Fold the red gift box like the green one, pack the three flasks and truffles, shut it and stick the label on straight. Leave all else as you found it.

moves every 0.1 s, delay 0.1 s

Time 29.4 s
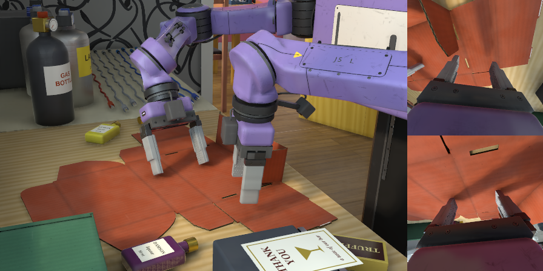C521 R491594453526586456585500552089e494539558 L517590422494599509517510402070e595534381

L470505473498476497500
L470505473498477497500
L471505474498478497500
L478504481499484498500
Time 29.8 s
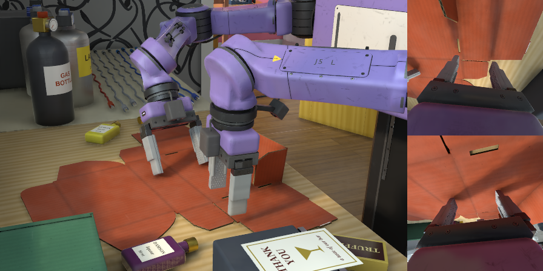C521 R491594453526586456585500552089e494539558 L509591414496600506541507409070e589534385

L486503488499490499500
hold
L497501498
hold
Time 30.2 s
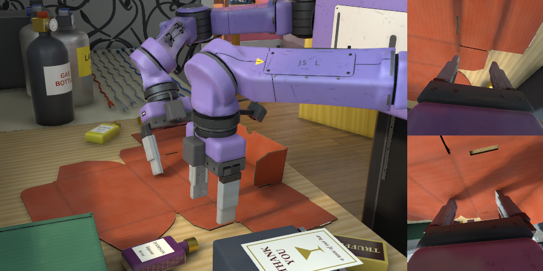C521 R491594453526586456585500552089e494539558 L505591410497600505551506414070e587533387

hold
hold
hold
L499503500
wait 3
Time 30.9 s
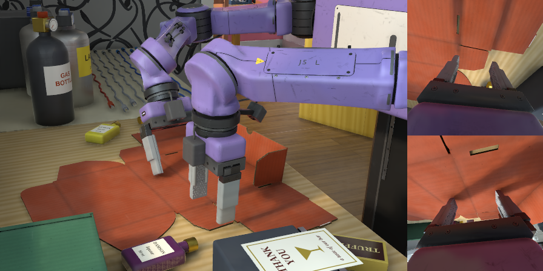C521 R491594453526586456585500552089e494539558 L505592410497600504552505414070e587533386

L498502499
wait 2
L499508500e501508500
L499514500
L499517500
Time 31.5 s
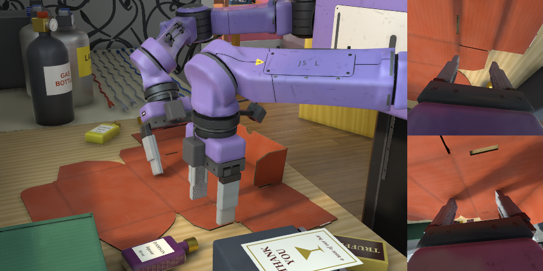C521 R491594453526586456585500552089e494539558 L505592410497600504551505414070e587534387

L498515501
L495511506
L493506510
L492504510
